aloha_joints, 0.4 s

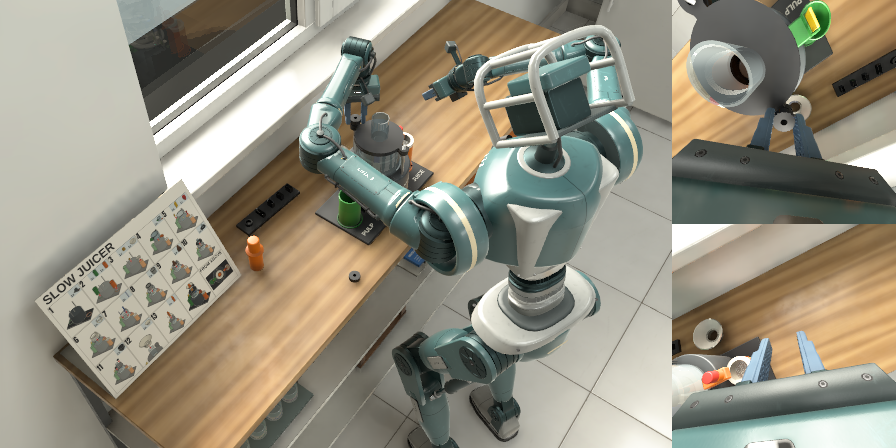R joints 91 47 -95 115 -129 70 70, 542 -166 994, 64 5 -77, 9 -100 1, 36. L joints 95 19 -88 72 -86 95 -156, 544 86 1024, 0 0 -100, 48 88 0, 27. Torso joints 400. Base. Camera -565 865 2271, 53 -34 -78, -55 -84 0
[1.666, 0.338, -1.537, 1.256, -1.506, 1.658, -2.715, 0.25, 1.580, 0.828, -1.654, 1.999, -2.251, 1.216, 1.227, 0.33, 0.400, 0.000, 0.000, 0.000]

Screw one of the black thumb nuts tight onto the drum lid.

[1.667, 0.338, -1.539, 1.256, -1.505, 1.657, -2.588, 0.38, 1.580, 0.827, -1.654, 1.999, -2.251, 1.216, 1.227, 0.33, 0.400, 0.000, 0.000, 0.000]
